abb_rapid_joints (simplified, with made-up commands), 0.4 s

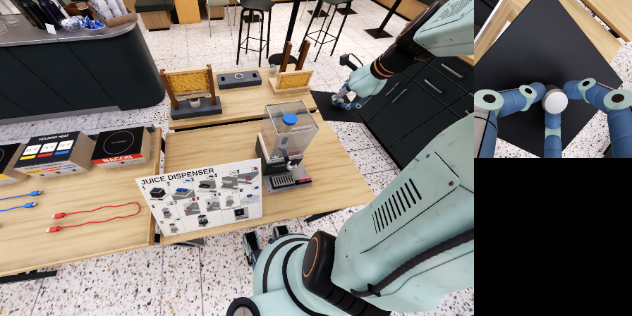R joints 38 5 102 23 52 34, 424 -249 357, 34 2 -94, 11 -99 2, 22, tips 0 -17 146, 18 10 145, -16 9 146. Torso joints 247. Base. Camera 41 197 739, 50 -10 -86, -19 -98 0
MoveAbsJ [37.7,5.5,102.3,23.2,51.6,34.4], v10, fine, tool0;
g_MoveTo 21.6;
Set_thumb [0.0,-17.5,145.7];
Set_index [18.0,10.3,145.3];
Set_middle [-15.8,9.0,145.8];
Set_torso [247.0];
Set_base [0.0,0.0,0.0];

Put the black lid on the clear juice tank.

MoveAbsJ [22.1,-6.0,110.5,9.5,47.2,53.1], v300, fine, tool0;
g_MoveTo 7.1;
Set_thumb [0.0,-3.8,138.9];
Set_index [1.4,1.4,136.8];
Set_middle [2.0,-0.9,135.0];
